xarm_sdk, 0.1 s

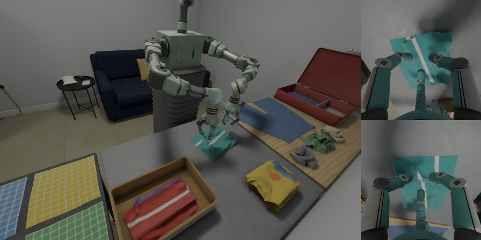R 548 -125 913, 8 0 -100, -91 42 -7, 36, tips 0 -26 146, 23 13 147, -23 13 146. L 521 76 912, 5 0 -100, 92 39 5, 36, tips 0 26 146, 23 -13 146, -23 -13 146. Base. Camera 963 -643 1492, -63 48 -61, 55 83 8
right.set_servo_cartesian([548.2, -125.4, 913.2, -176.0, 1.8, -114.6])
right.set_gripper_position(217)
right.move_thumb(0.0, -25.9, 146.5)
right.move_index(22.9, 13.0, 146.6)
right.move_middle(-22.7, 13.0, 146.2)
left.set_servo_cartesian([521.1, 75.6, 912.2, 177.4, 1.2, 113.2])
left.set_gripper_position(218)
left.move_thumb(0.0, 26.0, 146.5)
left.move_index(22.7, -13.4, 146.1)
left.move_middle(-22.9, -12.8, 146.3)
base.move(0.0, 0.0, 0.0)

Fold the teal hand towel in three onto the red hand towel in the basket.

right.set_servo_cartesian([510.0, -128.8, 910.8, -177.8, 1.6, -124.7])
right.set_gripper_position(216)
right.move_thumb(0.0, -26.7, 146.5)
right.move_index(23.4, 13.5, 146.9)
right.move_middle(-22.6, 13.0, 146.3)
left.set_servo_cartesian([489.9, 74.1, 911.0, 178.4, 0.8, 125.2])
left.move_thumb(0.0, 26.7, 146.6)
left.move_index(23.2, -13.8, 146.1)
left.move_middle(-23.5, -13.4, 146.3)
base.move(0.0, 0.1, 0.0)
